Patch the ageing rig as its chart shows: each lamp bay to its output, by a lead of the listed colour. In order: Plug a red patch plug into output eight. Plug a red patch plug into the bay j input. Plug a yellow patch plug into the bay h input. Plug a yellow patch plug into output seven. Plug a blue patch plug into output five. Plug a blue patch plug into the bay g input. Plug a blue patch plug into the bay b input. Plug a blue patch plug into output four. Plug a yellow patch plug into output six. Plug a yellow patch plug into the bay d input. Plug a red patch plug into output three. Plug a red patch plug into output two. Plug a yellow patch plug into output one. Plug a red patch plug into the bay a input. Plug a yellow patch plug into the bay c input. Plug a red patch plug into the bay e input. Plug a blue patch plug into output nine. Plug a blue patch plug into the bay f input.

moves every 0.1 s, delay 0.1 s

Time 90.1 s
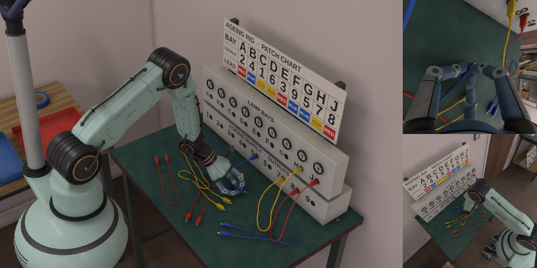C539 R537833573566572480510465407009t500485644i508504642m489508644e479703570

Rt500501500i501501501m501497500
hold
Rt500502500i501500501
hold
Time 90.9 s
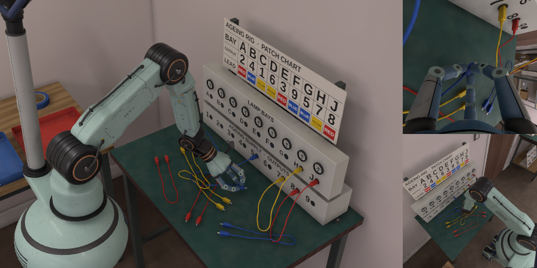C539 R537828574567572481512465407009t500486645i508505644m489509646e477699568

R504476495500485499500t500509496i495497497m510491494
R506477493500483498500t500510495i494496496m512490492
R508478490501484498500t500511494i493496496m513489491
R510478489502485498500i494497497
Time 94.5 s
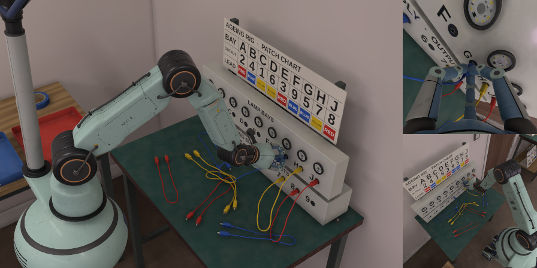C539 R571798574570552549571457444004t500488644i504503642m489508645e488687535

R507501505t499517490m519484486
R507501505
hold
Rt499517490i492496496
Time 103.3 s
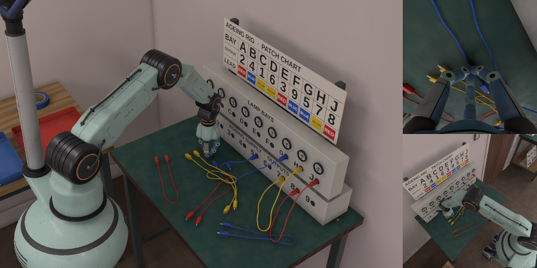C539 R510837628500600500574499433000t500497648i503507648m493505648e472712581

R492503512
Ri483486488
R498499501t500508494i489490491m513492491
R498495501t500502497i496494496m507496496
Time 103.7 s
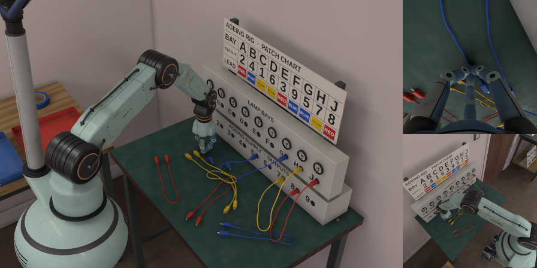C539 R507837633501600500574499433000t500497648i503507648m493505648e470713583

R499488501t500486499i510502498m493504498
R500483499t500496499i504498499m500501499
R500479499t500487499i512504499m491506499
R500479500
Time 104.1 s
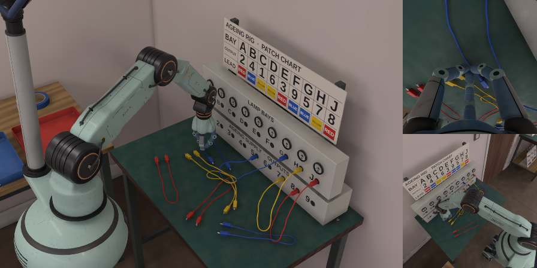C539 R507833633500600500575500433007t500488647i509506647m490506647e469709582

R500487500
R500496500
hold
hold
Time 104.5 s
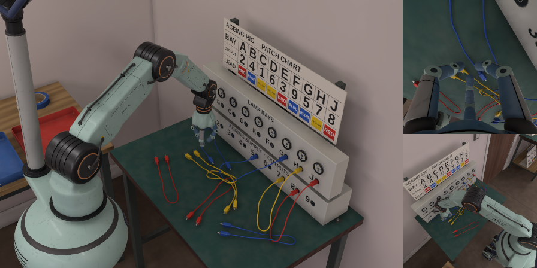C539 R507827633500600500575500433024t500479646i517510646m483510646e468705581

R498493498503502501500
R496487496507505502500
R493488494512509503500
R490493492515512502500
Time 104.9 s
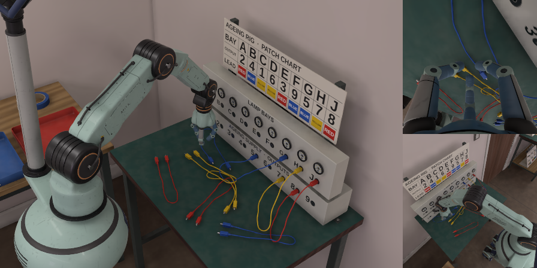C539 R506824632499600505572504431025t500479646i518510646m483510646e468701579

R488493491517516499500
R488493490516518496500
R491495491510514495500
R495498494503508495500
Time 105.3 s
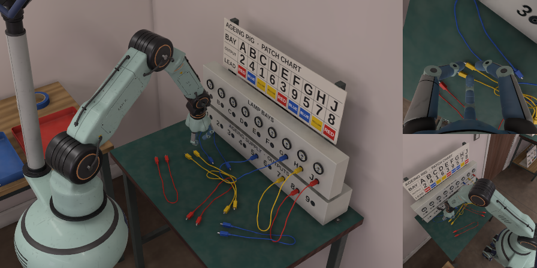C539 R501820630505596529555521419025t500479646i518510646m483510646e466689572

R496499497501505496500
R496499498501505496500
R497499496501505495500
R497499496501505495500
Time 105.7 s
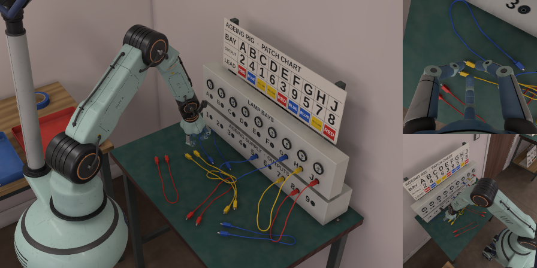C539 R500819628515594531548521415025t500479646i518510646m483510646e463686571

R495499499502505496500
R495499500502505496500
R496499498500506493500
R496500495496510487500
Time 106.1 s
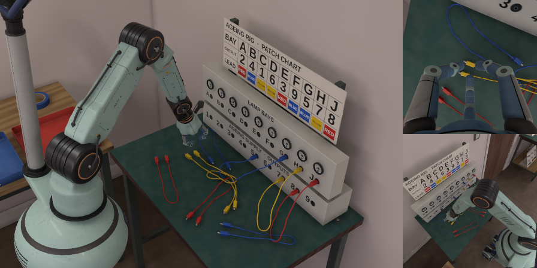C539 R498819627523592533543521412025t500479646i518510646m483510646e461684572

R495501493493513484500
R496503495491515481500
R502505500489517479500
R506507503486521479500
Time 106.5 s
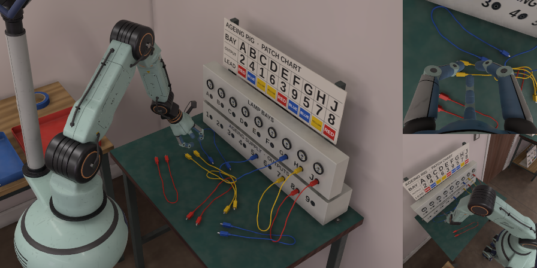C539 R497819624548586519530504405025t500479646i518510646m483510646e453685579

R508508505486524482500
R510509507487527487500
R512508508489529492500
R512508508492531497500
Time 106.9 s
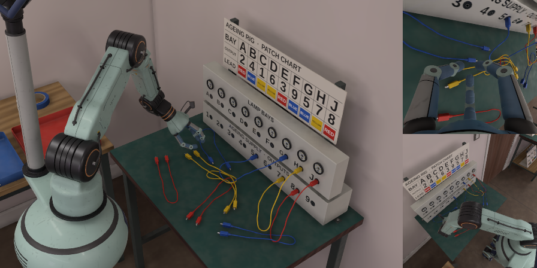C539 R502821625568571482494481402025t500479646i518510646m483510646e446702592

R512508508496531502500
R513507507499530506500
R513506506501527509500
R512507503503521510500
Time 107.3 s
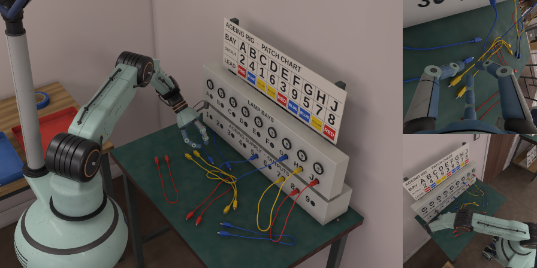C539 R506824627549569448451472417025t500479646i518510646m483510646e452724597

R511510499503515509500
R508508497502509505500
hold
R500500500501500500500
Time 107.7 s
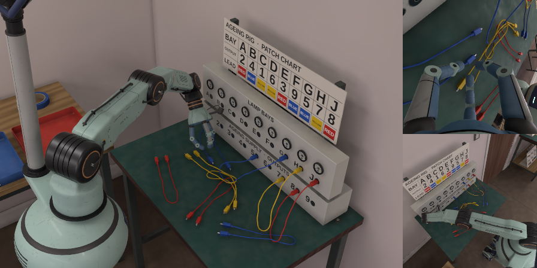C539 R510828626526576441436467430025t500479646i518510646m483510646e459739596

hold
hold
R501502499
R504511492500502500500
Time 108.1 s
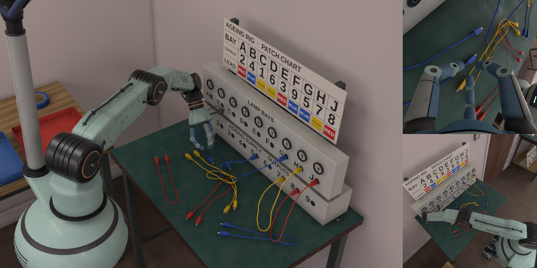C539 R510828626526577441436468430025t500479646i518510646m483510646e459738595

R508519484500504500500
R508519483
R507514485
R504511491
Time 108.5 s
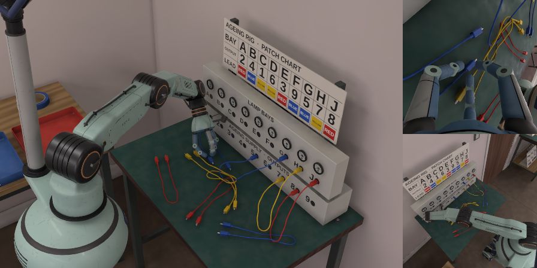C539 R512834621524577440434468432025t500479646i518510646m483510646e462740594

R502508496
R501508497t500499501
R500508497t500501502i496498500m503497501
Rm502497501
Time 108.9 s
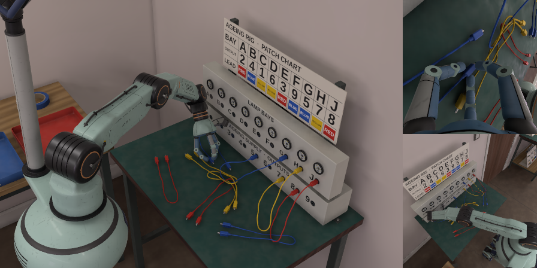C539 R514837619525577441434469432023t500482645i518510646m484511646e463740593

Rt500501502i496498500m502496500
Rt500502501i496498500m503495500
Ri496498500m503496500
Rt500497501i496498500m499498500
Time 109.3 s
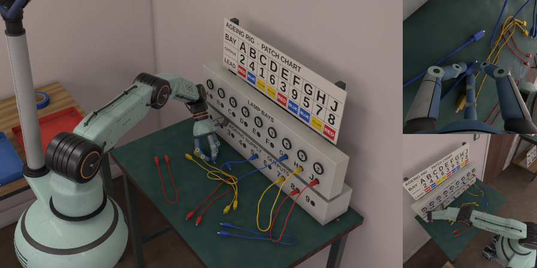C539 R514837620525577441434470432015t500485645i513508647m487509646e463740593

Ri496497500m498499500
Ri498499500
Rt500501501i496498498m504496498
Rt500504499i493497496m508494496
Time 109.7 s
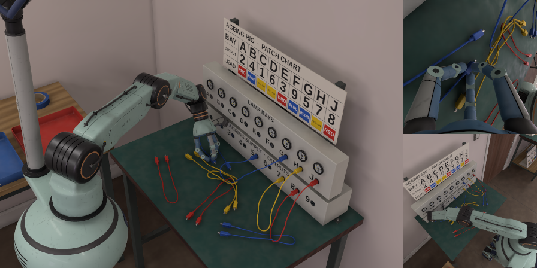C539 R514837619525577441434469432013t500484645i511505647m488508647e463740593

hold
hold
R499504497m506495497
R499501497
R499496497t500504499i492496496m507495496
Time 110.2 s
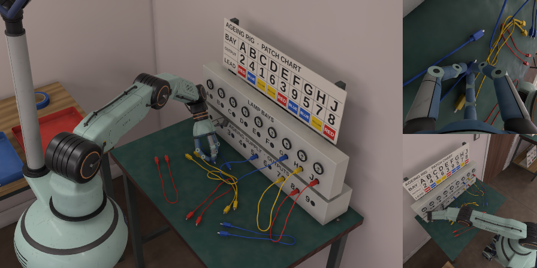C539 R514837619525577441434469432011t500485645i511505646m489507646e463740593

R499491497t500505498i492496496m508494495
R499485498i496498498m508494495
R498482499i501501501m506494496
R498488500i502501501
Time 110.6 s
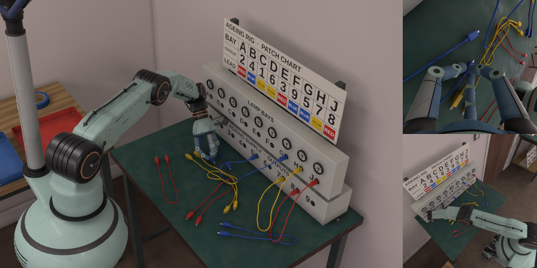C539 R513833618524577441434468432006t500485645i505503643m490507646e463735593

Rm506493496
Rm505493496
hold
R500499499i501500501m504493497
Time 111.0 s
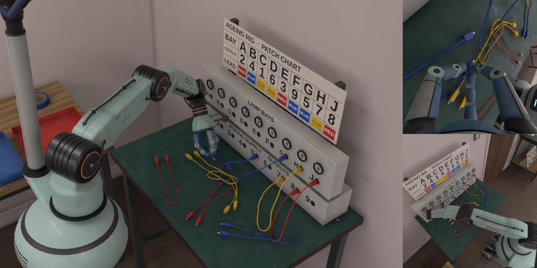C539 R513830618524577441434468432007t500485645i507504644m490507646e463732593

R498490498498498499500t500507497i498498499m507491495
R495481497497495498500m507490495
R489480495495489497500
R486483494492483495500t500509496i496497498m509489493
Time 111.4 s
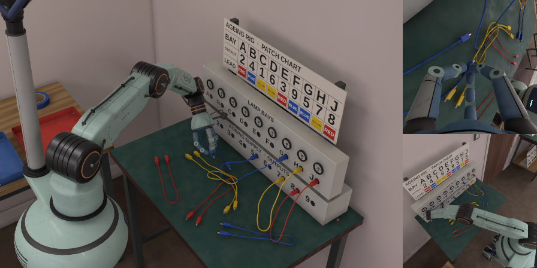C539 R512826617527575440436468431007t500485645i507503645m490507646e461727593

R483483494490478494500t499512494i494496496m512488491
R481481495490475494500t499513493i493496495m514486489
R480480496491474494500t499512494i495497497m513486490
R481481498492473495500t499512494i497498499
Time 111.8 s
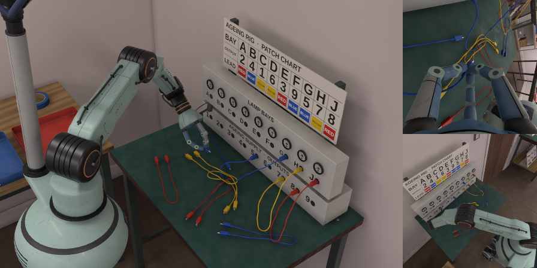C539 R506817615552564443457462418005t500485645i505501643m490507646e452713595

R481480501493471496500t499512494
R482480504494471497500t499513493i498499499
R484480507496471498500t499513493m513485489
R486480511497471498500
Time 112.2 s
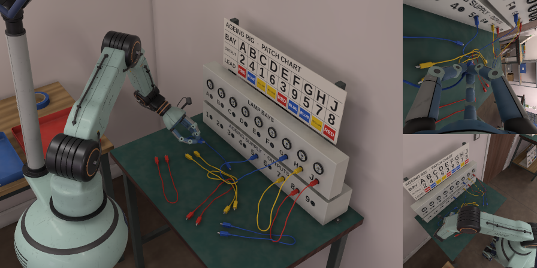C539 R499808616576555465492455411005t500485645i504501643m490507646e441699593

R491480516499471499500t499513493i499500500
R496482522501471500500
R504485528503471501500t499515492i497499499m515483487
R513489532503472501500t499517491i495498497m517481485
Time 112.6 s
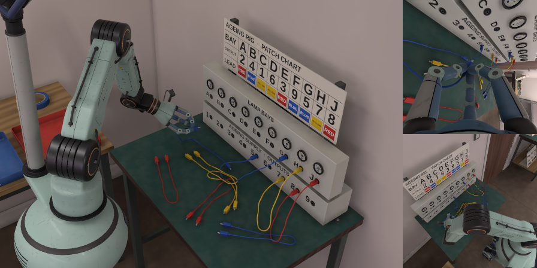C539 R495800625584554500530453417005t500486645i504501643m490507646e437687587

R523494532503474501500t499518489i493497496m519480483
R531499531503477501500t499518489
R535501529502483501500t499517490i495497497
R534502524501489501500t499516491m518480484
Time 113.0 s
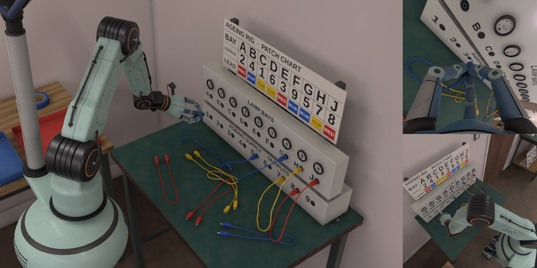C539 R503797640577554534560457433004t500486645i504501643m490507646e445684581

R529501519t499517491i496498498
R521501514501498500500t499517490
R512500508t499517490m518480483
Rt499512494i500501501m513484489
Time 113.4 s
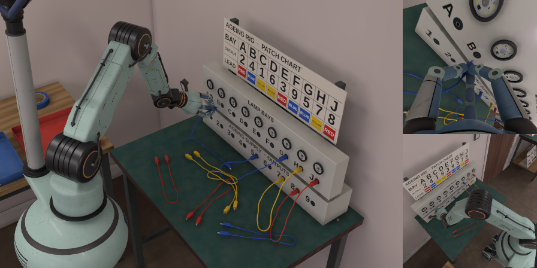C539 R515798648572555542567458439004t500486645i504501643m490507646e452688581

Rt499512494m512484489
Rt499513493m514483488
Rt499514493
R501500500
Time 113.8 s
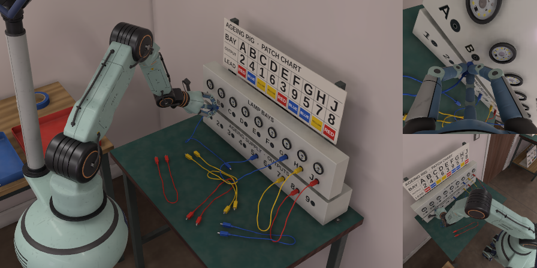C539 R516798649572554543568458439005t500486645i505502644m490507646e452688581

R503498502
R504497504
R504498503
R504500503
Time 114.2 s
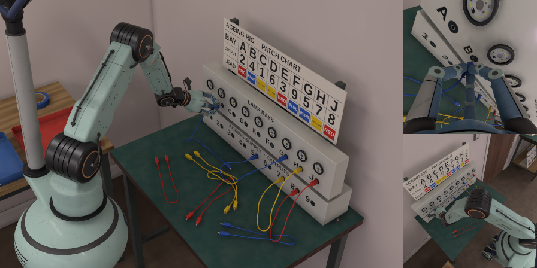C539 R517797650572554543567458439005t500486645i505502644m490507646e453688581

R504501503t499514492i499499499
R504501503
R504500503
R505499504t499515491m516482486
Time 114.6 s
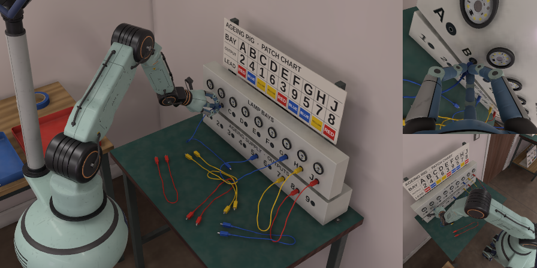C539 R518797651572555542568458439005t500486645i505502644m490507646e453689581

R506499504501499499500t499517490i497498498m518481484
R506500504t499518490i495497497m518480484
R506500504t499517491
R507500505t499517491i496497498
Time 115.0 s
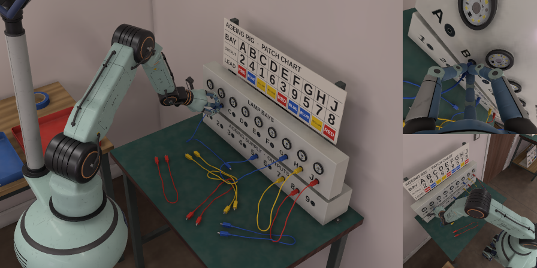C539 R519797651572554543568458440004t500486645i504502644m490506645e454690581

Rt499517490i497498498
R507501504t498517490i498498499
R506501504t498517490
Rt498517490
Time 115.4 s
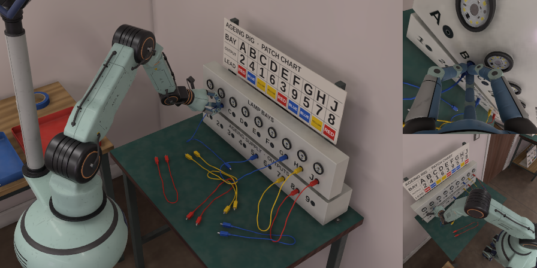C539 R520797652572554543568458440004t500486645i504501643m490506645e454690581

R501500501t498517490
R498500498t498517490m518480483
R499500499t498517490
R501499501t499515492i499499499m515482486
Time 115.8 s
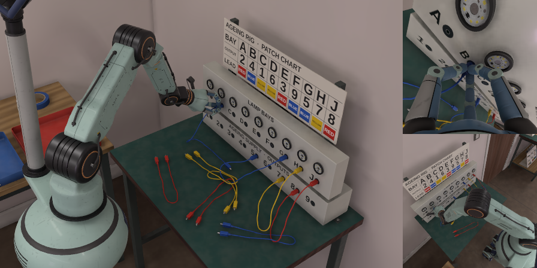C539 R520797652572554543568458440004t500486645i504501644m490506645e454690581

Rt499513494i500500499m513484489
Rt499512494
R501500501t499516491i499499499m517482485
Rt499518489i497498498m519481483
Rt499514493i492496495m516487489
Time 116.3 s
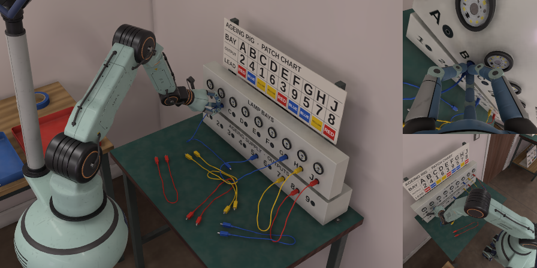C539 R520797652572554543568458440004t500486645i504501643m490507646e454690581

Rt500504498i497499498m505495497
Rt500498500i502501500m499500500
Rt500496500i504502501m497501500
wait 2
Rt500502500
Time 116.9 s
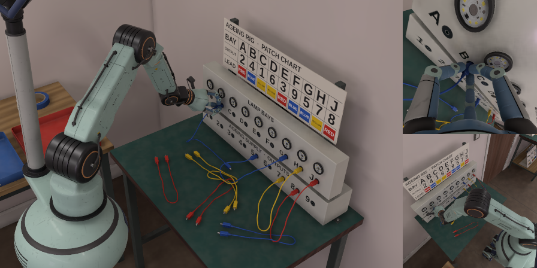C539 R520797652572554544568458440011t500482645i507503644m487508646e454690581

R499500499t500503500
R497500498
hold
hold
Rt500501500
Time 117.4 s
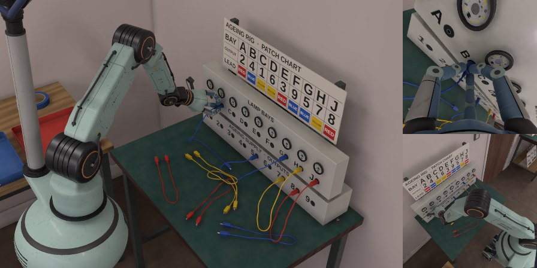C539 R520797651572554544568458440010t500484645i507503644m487508646e454690581

hold
R498499499t500500499i502501500m499500500
R489494492
R480488485500502500500i501501500
R477483481502508502500t500498501i506504501m498501500
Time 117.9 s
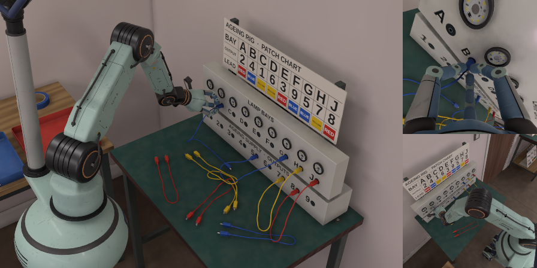C539 R516795649572554543568458439012t500484644i509504644m486508646e453688580

R480482480504515503500t500497502i507505502m497502501
R487492476504522505500i507505502
R494506472502527506500t500498501i505503502
R502520471501530506500i503502501m499501500
